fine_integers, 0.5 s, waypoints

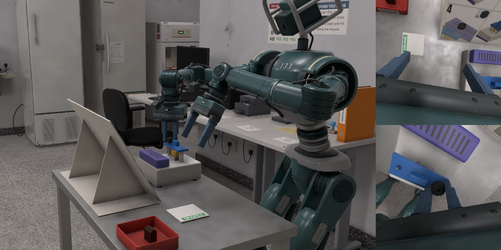R 511 -18 130, 0 0 -100, 84 -55 0, 26. L 495 225 192, 47 7 -88, 15 -99 1, 110. Base. Camera 820 1393 503, -25 -94 -22, -97 25 1
51133,-1815,13025,27591,14972,-87,2644,49527,22462,19220,-30066,-2297,-7673,10961,0,0,0

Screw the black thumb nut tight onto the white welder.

51227,-1755,13114,22880,21434,-5,4166,49538,22484,19188,-30069,-2296,-7667,10961,3,2,1
